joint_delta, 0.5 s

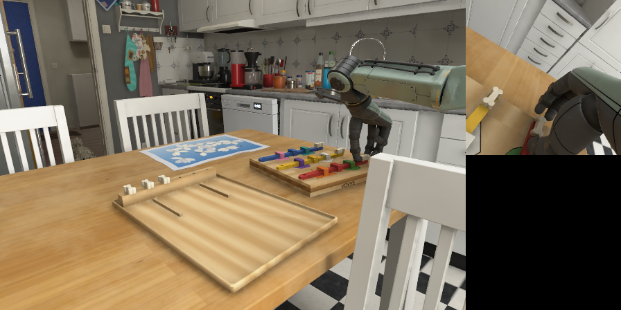R joints 33 0 97 -38 -99 93, 332 -314 64, 0 -2 -100, -65 -76 2, 39, tips 19 25 149, 32 83 151, 8 83 150, -13 52 67. Torso joints 745. Camera 376 633 321, 34 -90 -28, -94 -35 -2

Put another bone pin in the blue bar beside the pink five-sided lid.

R423510553490465436498t501502500i499501500m500500500r500498509
